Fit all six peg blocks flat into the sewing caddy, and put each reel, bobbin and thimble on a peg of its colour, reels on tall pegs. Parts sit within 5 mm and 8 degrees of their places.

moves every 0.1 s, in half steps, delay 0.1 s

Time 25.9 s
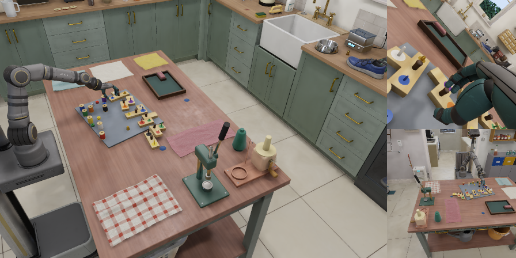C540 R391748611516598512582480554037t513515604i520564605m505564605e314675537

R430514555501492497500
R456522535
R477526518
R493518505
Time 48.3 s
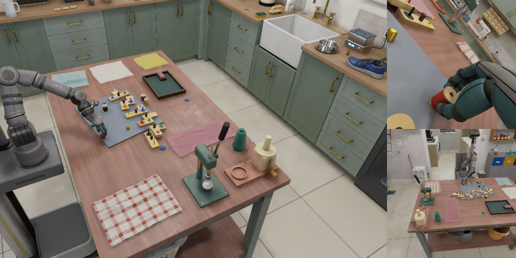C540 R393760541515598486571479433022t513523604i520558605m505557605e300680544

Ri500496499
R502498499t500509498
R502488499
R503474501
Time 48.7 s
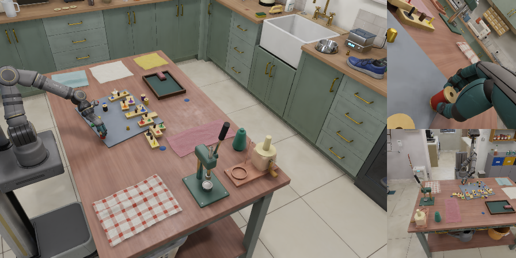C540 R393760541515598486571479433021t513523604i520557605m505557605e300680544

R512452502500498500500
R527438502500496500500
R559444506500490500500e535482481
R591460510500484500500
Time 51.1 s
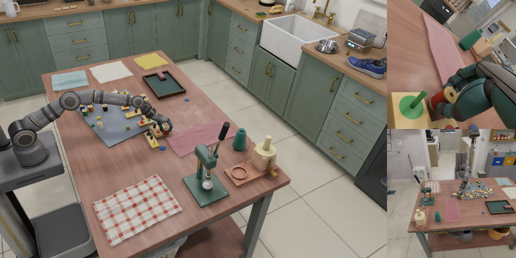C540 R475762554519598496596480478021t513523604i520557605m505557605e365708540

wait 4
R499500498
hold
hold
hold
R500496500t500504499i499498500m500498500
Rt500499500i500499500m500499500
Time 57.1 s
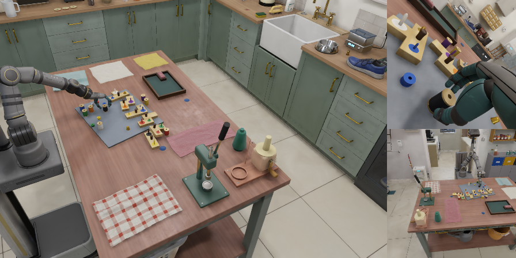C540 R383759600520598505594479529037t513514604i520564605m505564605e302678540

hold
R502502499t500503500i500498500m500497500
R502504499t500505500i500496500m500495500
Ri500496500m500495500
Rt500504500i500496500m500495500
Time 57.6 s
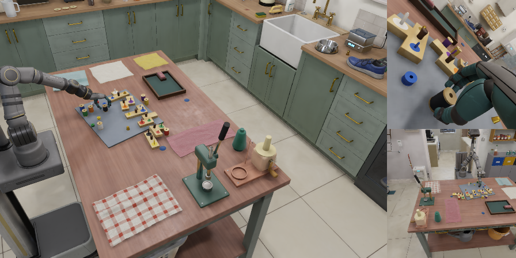C540 R383760600520598505594479529033t513516604i520562605m505562605e301678541

Rt500504500i500496500m500496500
Ri500496500
Rt500501500i499499500
Rt500505499i499498500m500497499
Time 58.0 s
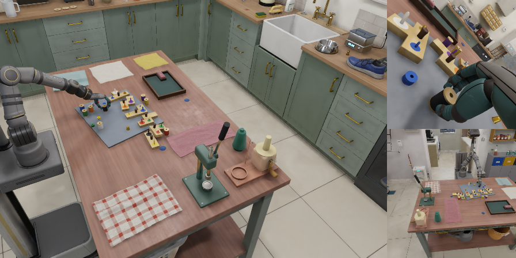C540 R383760600520598505594479529024t513520604i520558605m505557605e301678541

Rt500506499
Rt500507499i500497500m500496499
Rt500507499i500496499m500495499
R502498499t500507499
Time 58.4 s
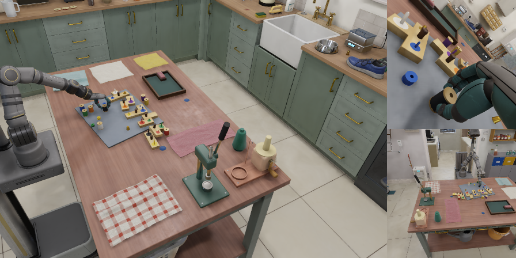C540 R383760600520598505594479529022t513522604i520557605m505556605e301678541

R502488499t500508498i499496499m500494498
R503474501
R509454505500498500500t501509498
R519440514i500496499
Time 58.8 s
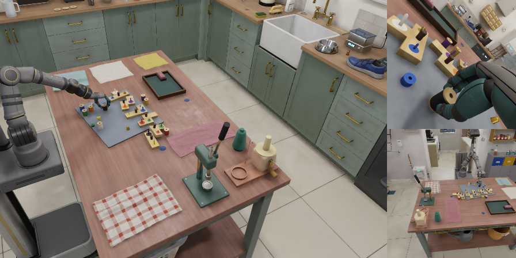C540 R383758600520598505594479529021t513522604i520556605m505555605e302677539

R541442537500494500500
R561456559500492500500t500510498
R579476576501490502500
R584490582501490502500t500511497i499496499
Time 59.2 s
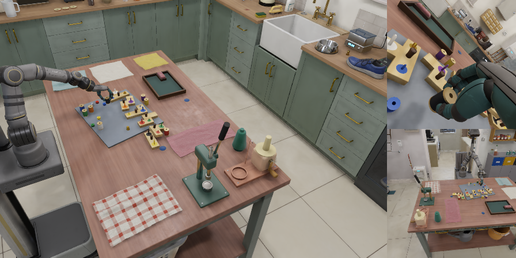C540 R389748606520598506593480532021t513522604i520556605m505555605e309676539

R586498583503490501500
R587502585503490501500
R587502585502490499500m500494498
R586504583502490499500
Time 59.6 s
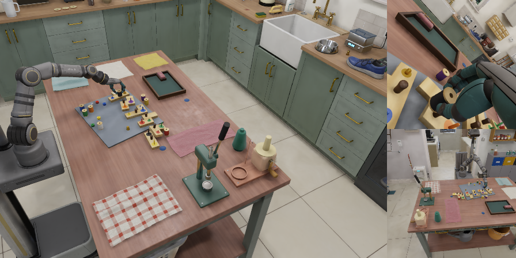C540 R404747621518598507591481537021t513522604i520556605m505555605e322684550

R583514580502490499500
R578530574503490501500
R557552554503492501500
R535566531503494501500
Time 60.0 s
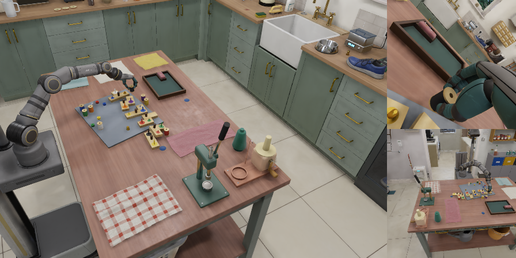C540 R419749637518598508589481542021t513522604i520556605m505555605e339701559

R514560514
R506546504
R500530500
R500520500
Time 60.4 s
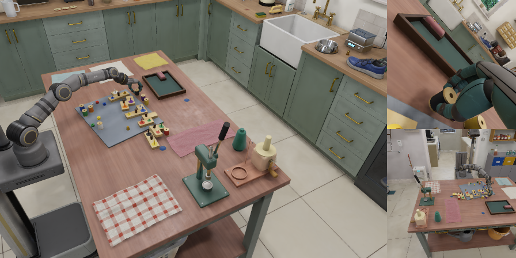C540 R423759641517598509588481545021t513522604i520556605m505555605e345711562

hold
hold
R501500497
hold
hold
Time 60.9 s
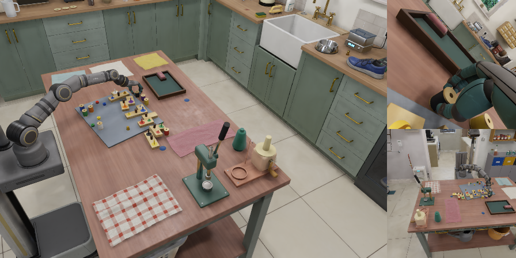C540 R423762641517598509587481545020t513522604i520556605m505555605e345712562

hold
hold
R499500498
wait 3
R501498497t500505499i500498500m500497499
R501496497t500499500i500499500m500499500
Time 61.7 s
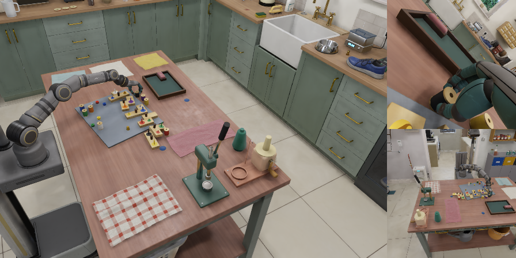C540 R423762641517598509587481545020t513522604i520556605m505555605e344712562

Ri500501500m500501500
Rt500499500i500502500m500502500
Rt500499500i500503500m500503500
R500496500t500498500i500503500m500503500
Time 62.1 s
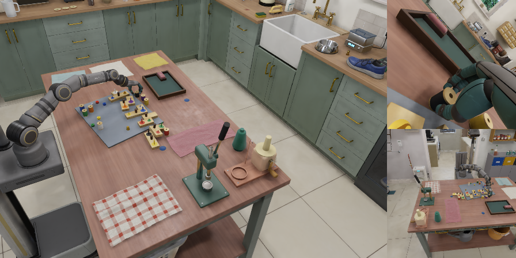C540 R423762641517598509587481545024t513520604i520557605m505557605e344712562

R500486500t500494500i500506500m500507500
R498474496
R486458488
R467446479500498500500
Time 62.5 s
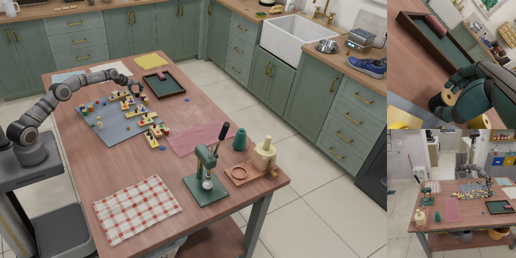C540 R423760641517598509587481545034t513516604i520563605m505563606e344711562

R437452463498496501500
R411468448498494501500
R393484436497492503500
R389490431497492503500
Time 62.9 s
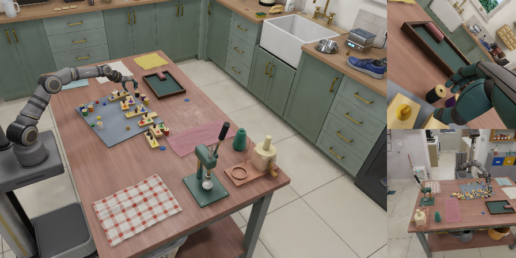C540 R413752635517598509586481547037t513515604i520564605m505565606e334696557

R390492433498492505500
R391492435498492505500
R391492435497492503500
R390492433495492504500
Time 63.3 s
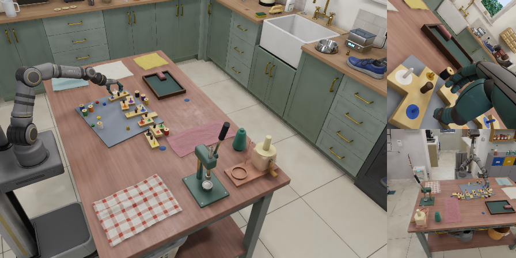C540 R393750623514599509584483551037t513514604i520564605m505565606e320680546

R388492434495492504500
R391492435497494503500
R391492435497494503500
R393496434495494504500
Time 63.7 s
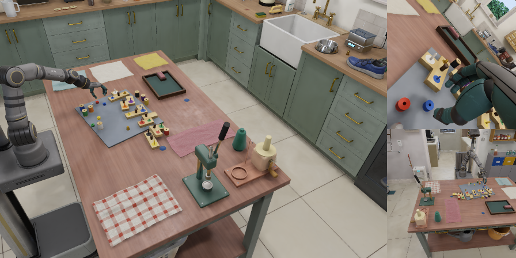C540 R372749611512599508582485556037t513514604i520564605m505565606e311672529

R404502440497494503500
R419508451499494503500
R448516468
R473522483
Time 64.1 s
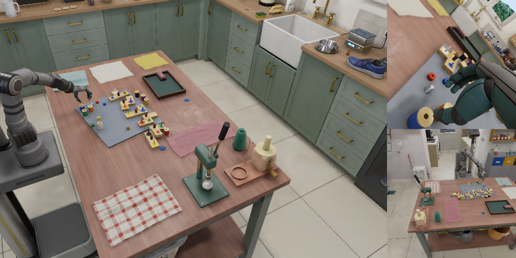C540 R354749600510599508579487560037t513514604i520564605m505565606e321668510

R493518494
hold
hold
hold
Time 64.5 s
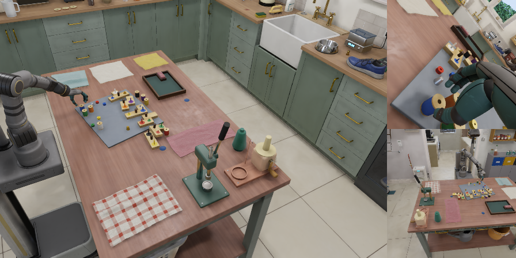C540 R350753598510599507579488560037t513514604i520564605m505565606e321668509

hold
hold
hold
R503498501
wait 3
R502506499m500499500
R501514497
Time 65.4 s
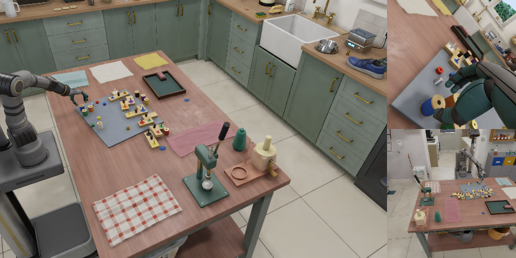C540 R350752598510599507579488560037t513514604i520564605m505565606e321668510

R501522497
R501528497
R502526499
R502520499
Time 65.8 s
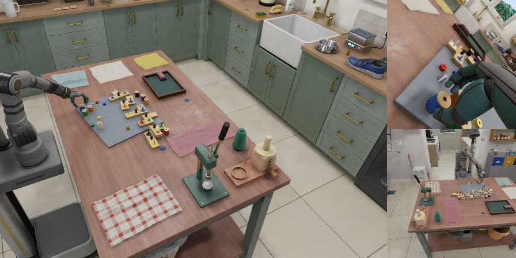C540 R350757598510599507579488560037t513514604i520564605m505564605e319668512

R502510499
R502504499
hold
hold
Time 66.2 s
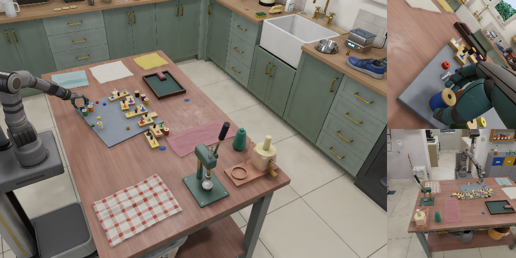C540 R350759598510599507579488560037t513514604i520564605m505564605e317668514

R502502499t500503500i500497500m500497500
R502504499t500505500i500495500m500495500
Ri500495500m500495500
Rt500504500i500495500m500495500
Rt500504500i500496500
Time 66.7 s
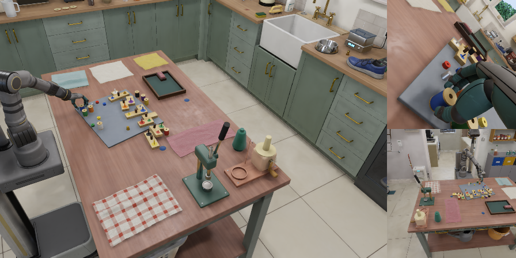C540 R350759598510599507579488560029t513518604i520560605m505560606e317668515

Rt500499500i500499500m500499500
Rt500504499i499498499m500497499
Rt500508498i499496499m500495498
Rt501512498i499494499m500494498
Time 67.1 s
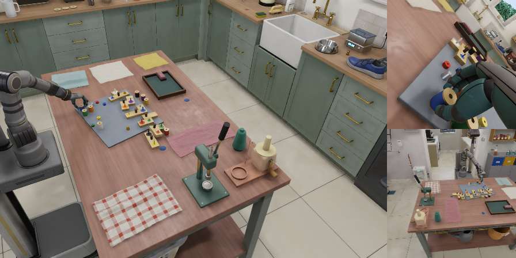C540 R350759598510599507579488560024t513520604i520557605m505557605e317668515

Rt501510498
hold
R502498499
R502486499
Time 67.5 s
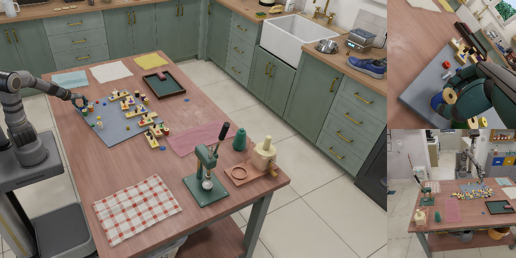C540 R350759598510599507579488560021t513522604i520556605m505556605e317668515

R502470499t500510498
R512448502500502500500e535502464
R529432503
R561436507500504500500
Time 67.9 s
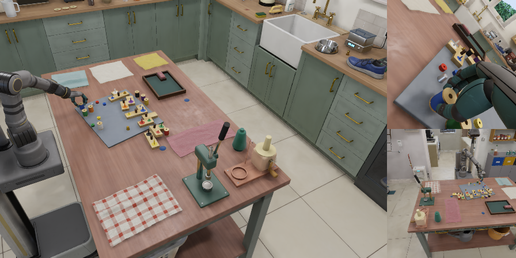C540 R351755598510599508579488560021t513522604i520556605m505556605e320668511

R593454511498504501500
R616478515498506501500
R626490517500506500500
R631492517501506497500
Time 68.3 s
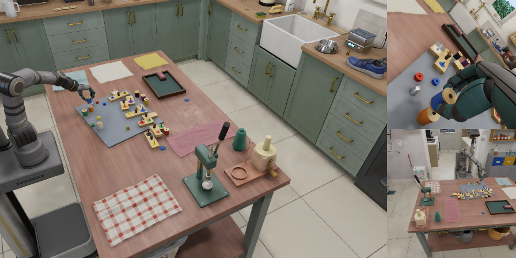C540 R365746600509599506581489558021t513522604i520556605m505556605e320669512

R633494518503506497500
R633500518501508497500
R632504517
R631504517500506500500
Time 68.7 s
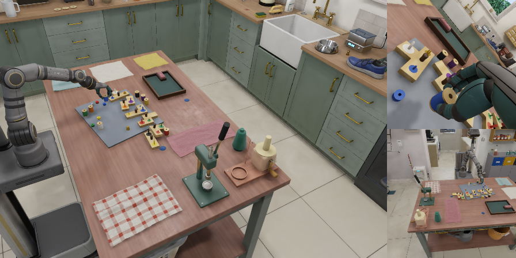C540 R389745604510599506583488554021t513522604i520556605m505556605e315672530

R630502515500506500500
R630502515502508499500
R630502515502506499500
R628500516502506499500
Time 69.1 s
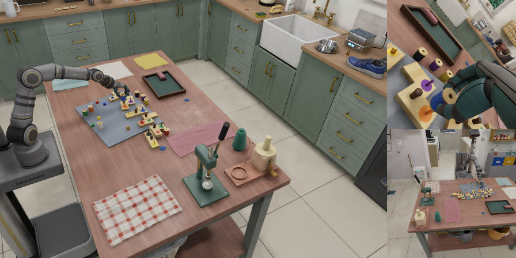C540 R413745607511599505586488550021t513522604i520556605m505556605e328679542

R628502516500506500500
R624516516502506499500
R614534513502506499500
R584558509
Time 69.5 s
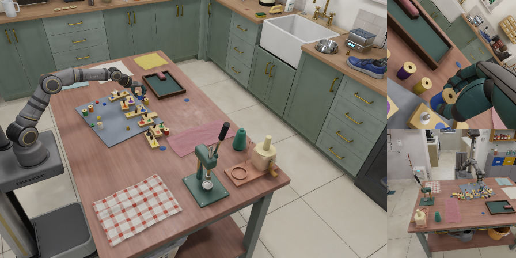C540 R436746611511599505587488547021t513522604i520556605m505556605e345693549

R552572505503504501500
R522568502
R509550501
R501532502
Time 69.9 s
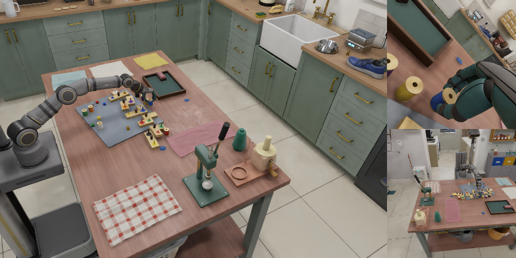C540 R448757612511599505589488545021t513522604i520556605m505556605e356708551

R500520500
R499510498
hold
hold
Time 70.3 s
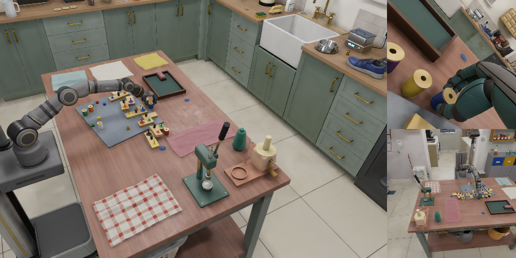C540 R448762612511599506589488545021t513522604i520556605m505556605e357710552

hold
R500498500t501507498i500496499m500496499
R502496499t500502500i500499500m500499500
Rt500499500i500501500m500501500
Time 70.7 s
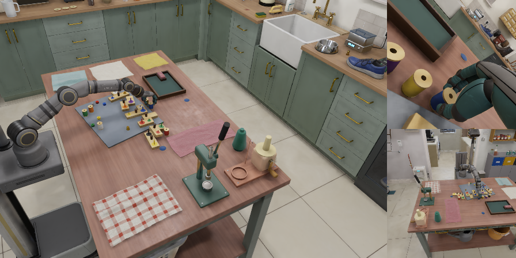C540 R448762612511599506589488545021t513522604i520556605m505556605e356709552

Rt500499500i500502500m500501500
Rt500499500i500502500m500502500
R499496498t500498500i500503500m500503500
R499492498t500495500i500506500m500506500
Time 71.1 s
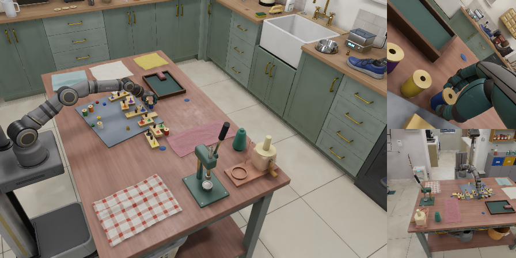C540 R448762612511599506589488545025t512520605i520558605m505558605e357710551

R499484498t500495500i500506500m500506500
R501468497
R502452499
R501444497
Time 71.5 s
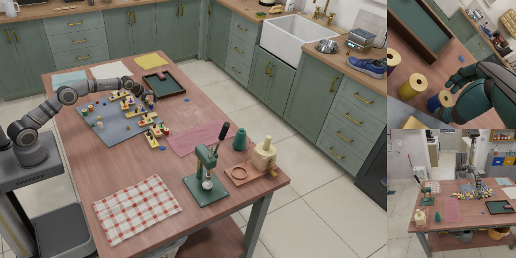C540 R448758612511599506589488545036t512515605i520564605m505564605e356709551

R499444498
R499454498
R500466500
R502482499
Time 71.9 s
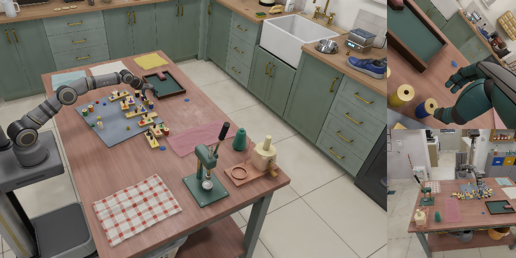C540 R448749612511599506589488545036t512515605i520564605m505564605e357707550

hold
R501498497
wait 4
R499498498
hold
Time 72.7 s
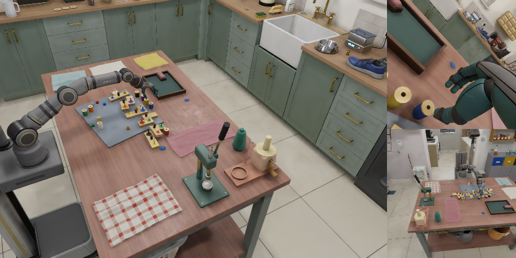C540 R448747612511599506589488545036t512515605i520564605m505564605e357708550

hold
R499500498
hold
hold
hold
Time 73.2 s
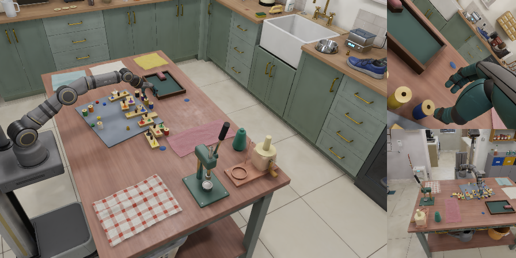C540 R448747612511599506589488545036t512515605i520564605m505564605e357707550

B500505500
B499515500
B498527500
B498538500
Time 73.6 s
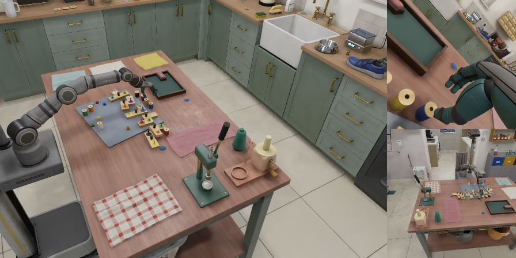C540 R446747615511599506589488545036t512515605i520564605m505564605e356707552

B498547500
B498554500
B497561500
B496566500
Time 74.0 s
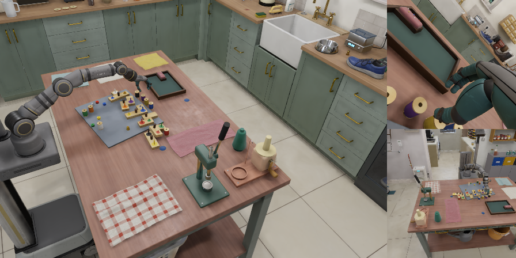C540 R435747632511599506589488545036t512515605i520564605m505564605e346707567

B496569499
B497570499
B497570500
B496567500
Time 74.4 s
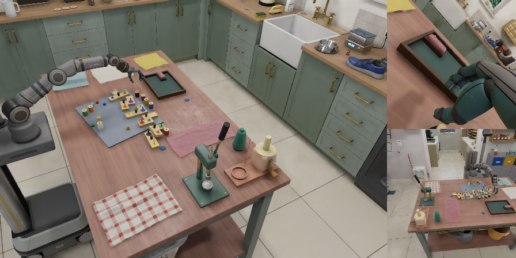C540 R420747657511599506589488544036t512515605i520564605m505564605e331707591

B496562500
B497556500
R503498497500500500500 B498549500
B498540500
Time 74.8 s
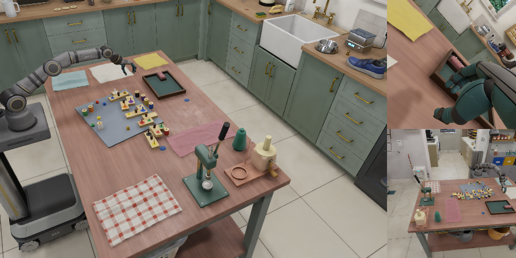C540 R406747678511599505589488544036t512515605i520564605m505564605e317707614

B499530500
B499519500
hold
hold
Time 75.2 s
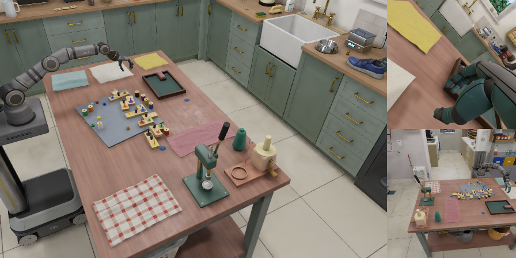C540 R401747688511599505589488544036t512515605i520564605m505564605e310707625

hold
hold
hold
hold
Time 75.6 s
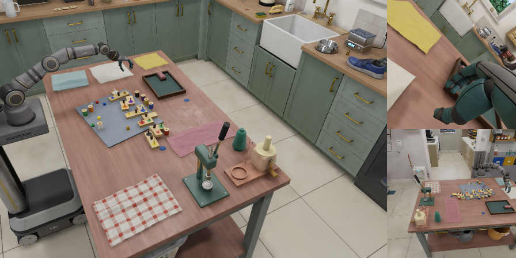C540 R401747687511599505589488544036t512515605i520564605m505564605e310707625

hold
R497498488
R491498473
R480498452
R472500432499500503500
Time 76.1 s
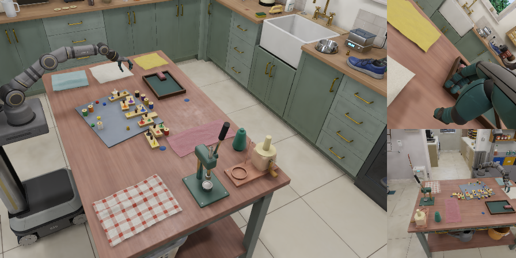C540 R400747685511599505589488544036t512515605i520564605m505564605e308704625

R461500410
R456500395498500505500
R453500387498500505500
R453502385496500506500
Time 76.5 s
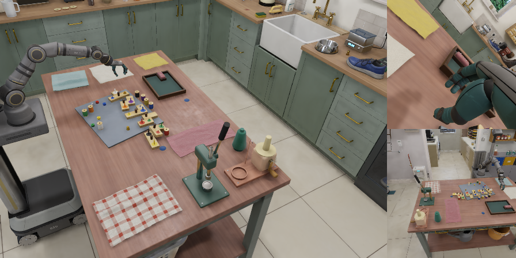C540 R393747668510599505589489545036t512515605i520564605m505564605e300688617

R453502385496500506500
R453502385496500506500
R454502385496500506500
R454502385496500506500
